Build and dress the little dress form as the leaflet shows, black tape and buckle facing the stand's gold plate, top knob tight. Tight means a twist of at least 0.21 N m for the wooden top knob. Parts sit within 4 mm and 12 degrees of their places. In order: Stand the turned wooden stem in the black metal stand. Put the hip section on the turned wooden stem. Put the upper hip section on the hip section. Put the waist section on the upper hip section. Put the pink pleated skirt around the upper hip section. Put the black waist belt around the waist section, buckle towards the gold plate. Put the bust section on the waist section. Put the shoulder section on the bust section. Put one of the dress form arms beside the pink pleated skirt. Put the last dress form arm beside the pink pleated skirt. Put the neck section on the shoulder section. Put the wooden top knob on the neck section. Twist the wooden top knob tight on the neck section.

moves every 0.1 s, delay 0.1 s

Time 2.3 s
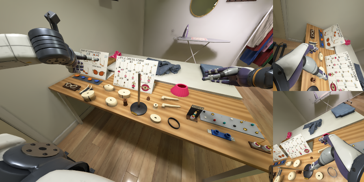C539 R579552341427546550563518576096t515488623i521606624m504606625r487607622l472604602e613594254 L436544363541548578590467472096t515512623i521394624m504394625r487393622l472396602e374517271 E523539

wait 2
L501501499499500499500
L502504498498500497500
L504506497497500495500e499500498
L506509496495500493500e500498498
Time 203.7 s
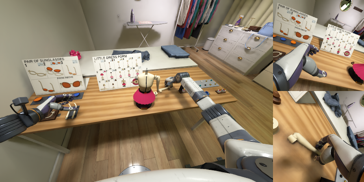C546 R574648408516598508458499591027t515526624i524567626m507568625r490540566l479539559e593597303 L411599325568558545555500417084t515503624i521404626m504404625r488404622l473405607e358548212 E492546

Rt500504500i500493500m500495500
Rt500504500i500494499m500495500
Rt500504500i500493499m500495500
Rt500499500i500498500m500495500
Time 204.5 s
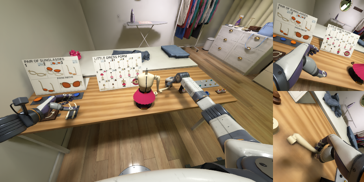C546 R574648408516598508458499591011t515532625i524558626m506559625r490540566l479539559e593597303 L411599325568558545555500417084t515503624i521404626m504404625r488404622l473405607e358548212 E492546

Rt504528488i497485494r500500497
Rm500488494r500500497l501501497
Rr500500497
Rr500500497l500500498
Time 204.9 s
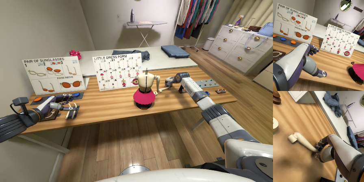C546 R574648408516598508458500591008t515535624i524558626m506558625r490540562l480539556e593597303 L411599325568558545555500417084t515503624i521404626m504404625r488404622l473405607e358548212 E492546

Rr500500497l500500498
hold
Lt500502500i501497500m500498500r500507500l500499500
Ri496484493r499501498l500501499 Lt500505499i502494499m501495500r500531492l502518503
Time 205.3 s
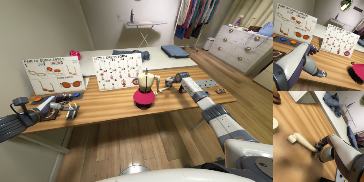C546 R574648408516598508458500591008t515535624i525558626m507558625r491540558l479540553e593597303 L411599325568558545555500417084t515503624i521404626m504404625r488404622l473405607e358548212 E492546

Lt500508499i502492499m502492500r501550470l506547492
Lt500507499i502494499m502492500r502542453l507554466
Rr500502499l500501499 Lr502521456l503531454
Lr501505479l501508464
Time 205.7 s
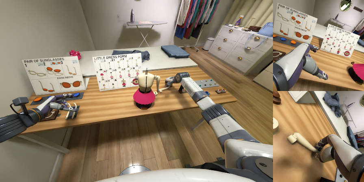C546 R574648408516598508458499591008t515535624i524558625m507558625r490541557l479541552e593597303 L411599325568558545555500417096t515511623i523394624m506395625r489458582l479461586e358548212 E492546

Lr501501492l500499487
hold
R500493499 Ll500500498
R499481497499500501500 Lr500500498l500499497
